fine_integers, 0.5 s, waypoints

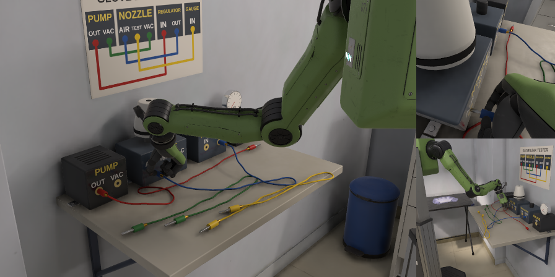R 491 -441 34, 47 -3 -88, -68 -65 -33, 2, tips 16 35 106, 18 57 108, 7 45 63, -10 43 56. Base. Camera 314 613 570, 3 -93 -37, -100 -3 -1
49054,-44126,3402,-26276,12122,-6717,182,1627,3454,10597,1838,5739,10787,662,4532,6274,-1016,4278,5601,0,0,0

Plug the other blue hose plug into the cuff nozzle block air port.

49925,-44830,3652,-26134,12500,-6805,0,2062,5463,9423,2312,3694,9261,663,4541,6276,-1015,4281,5593,5,-2,0
